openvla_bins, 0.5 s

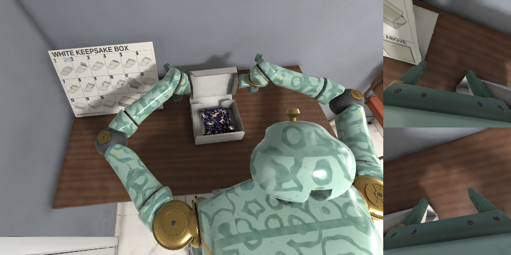R 249 -188 884, -1 5 100, 100 -6 2, 96. L -68 -149 869, -6 5 100, 98 -17 6, 96. Base. Camera 764, -2 -50 -87

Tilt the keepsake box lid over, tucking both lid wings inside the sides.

129 134 122 158 124 130 227 129 134 122 160 124 130 228 128 128 128
